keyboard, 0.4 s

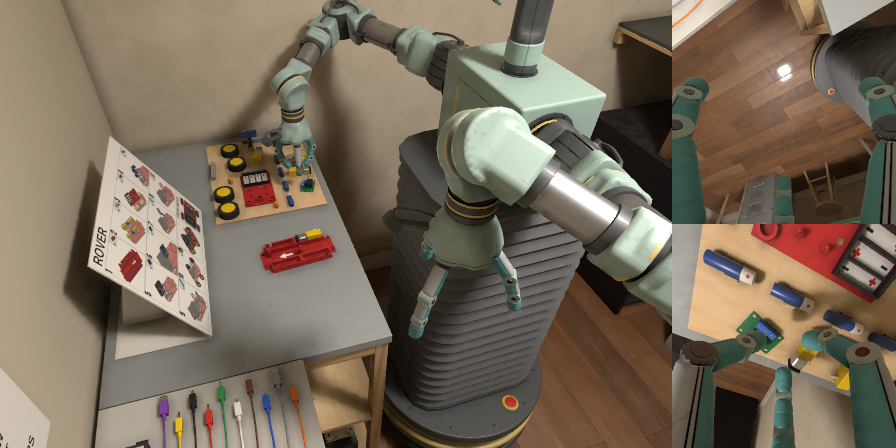R -125 761 1096, 0 100 -1, -19 1 98, 40, tips 0 -28 146, 24 14 147, -25 14 147. L 149 512 425, 0 100 0, -29 0 96, 142, tips 0 82 147, 71 -41 147, -71 -41 147. Base. Camera 825, -2 67 74, 100 2 0

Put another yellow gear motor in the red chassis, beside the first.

R> a4 f2 w23 x1
